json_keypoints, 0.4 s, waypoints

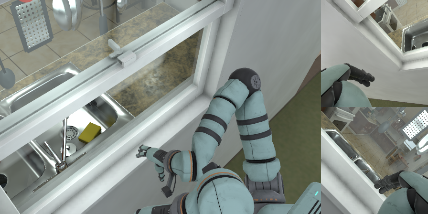R 339 -306 1282, 13 -13 -98, 69 -70 18, 81, tips 13 -10 103, 18 89 104, 3 90 105. L 342 -29 1541, 0 0 -100, -100 0 0, 81, tips 13 10 103, 18 -89 104, 3 -89 105. Camera 369 188 2188, -5 -62 -78, -100 1 6
{"right": {"points": [322.9, -290.1, 1399.6, 303.7, -270.6, 1272.4, 373.5, -340.6, 1290.9], "thumb": [12.8, -10.5, 103.2], "index": [18.1, 88.7, 104.0], "middle": [3.3, 89.6, 105.5]}, "left": {"points": [342.6, -29.2, 1661.2, 292.1, -28.9, 1541.3, 392.7, -28.9, 1541.1], "thumb": [12.7, 10.3, 103.3], "index": [17.8, -89.0, 104.3], "middle": [3.4, -89.5, 105.3]}}

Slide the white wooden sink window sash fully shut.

{"done": true}
